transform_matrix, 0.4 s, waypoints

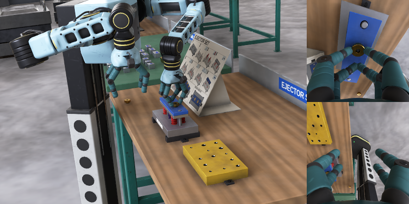R 245 -435 1117, -7 12 -99, -86 -52 0, 70, tips 19 -44 131, 19 43 131, -19 43 131, -19 -43 131. L 282 -72 945, -6 6 -100, -72 -70 0, 19, tips 19 18 131, 19 -18 131, -19 -6 127, -19 4 126. Base. Camera 702 -1615 1521, -29 90 -34, 96 28 -8
right matrix: 0.510 -0.857 -0.071 0.245 -0.848 -0.515 0.122 -0.435 -0.141 -0.002 -0.990 1.117; gripper: 0.070; thumb: 0.019 -0.044 0.131; index: 0.019 0.043 0.131; middle: -0.019 0.043 0.131; ring: -0.019 -0.043 0.131
left matrix: 0.694 -0.717 -0.057 0.282 -0.715 -0.697 0.064 -0.072 -0.086 -0.003 -0.996 0.945; gripper: 0.019; thumb: 0.019 0.018 0.131; index: 0.019 -0.018 0.131; middle: -0.019 -0.006 0.127; ring: -0.019 0.004 0.126
base: 0.000 0.000 0.000

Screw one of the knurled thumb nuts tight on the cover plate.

right matrix: 0.510 -0.857 -0.071 0.244 -0.849 -0.515 0.121 -0.435 -0.140 -0.002 -0.990 1.117; gripper: 0.071
left matrix: 0.418 -0.908 -0.037 0.287 -0.904 -0.420 0.080 -0.068 -0.088 0.000 -0.996 0.946; gripper: 0.005; thumb: 0.019 -0.009 0.118; index: 0.019 0.020 0.109; middle: -0.019 0.016 0.112; ring: -0.019 -0.017 0.112
